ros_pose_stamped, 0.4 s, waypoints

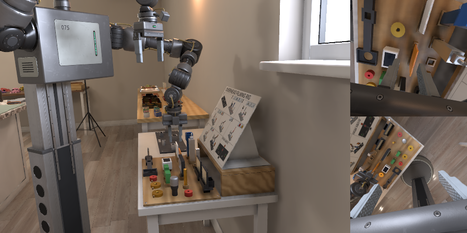R 456 28 508, 0 0 -100, 0 -100 0, 110. L 375 289 136, 0 0 -100, 77 64 0, 34. Base. Camera 1091 -810 512, -53 82 -20, 84 54 -4
right_pose: {position: {x: 0.4561, y: 0.0277, z: 0.5085}, orientation: {x: 1.000, y: 0.000, z: 0.000, w: 0.000}}
right_gripper: {position: 0.1100}
left_pose: {position: {x: 0.3747, y: 0.2886, z: 0.1363}, orientation: {x: -0.424, y: -0.906, z: 0.000, w: 0.002}}
left_gripper: {position: 0.0343}
base: {forward: 0.0000, left: 0.0000, turn_left: 0.000}

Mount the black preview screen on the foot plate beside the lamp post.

right_pose: {position: {x: 0.4562, y: 0.0277, z: 0.5083}, orientation: {x: 1.000, y: 0.000, z: 0.000, w: 0.000}}
left_pose: {position: {x: 0.4684, y: 0.1852, z: 0.1130}, orientation: {x: -0.424, y: -0.906, z: 0.000, w: 0.001}}
base: {forward: 0.0002, left: 0.0000, turn_left: 0.000}
